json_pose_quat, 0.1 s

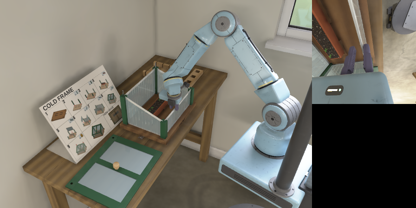R 526 62 123, 5 -22 -97, -98 -21 0, 20. Base. Camera -173 988 1018, 53 -59 -60, -75 -66 -1
{"arm": {"position": [0.526, 0.062, 0.123], "rotation": [0.072, 0.771, -0.626, 0.090], "gripper": 0.020}, "base": [0.000, 0.000, 0.000]}

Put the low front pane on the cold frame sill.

{"arm": {"position": [0.522, 0.062, 0.140]}}
